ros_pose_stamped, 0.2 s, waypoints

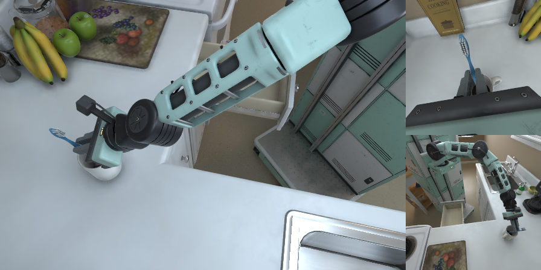R 1014 -212 328, 65 -50 -57, -61 -79 1, 11. Camera 916 135 861, -23 -38 -90, -84 54 -1
pose: {position: {x: 1.0136, y: -0.2119, z: 0.3280}, orientation: {x: 0.839, y: -0.283, z: 0.440, w: 0.153}}
gripper: {position: 0.0108}

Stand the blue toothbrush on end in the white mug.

pose: {position: {x: 1.0124, y: -0.2123, z: 0.3036}, orientation: {x: 0.839, y: -0.282, z: 0.440, w: 0.152}}
gripper: {position: 0.0003}
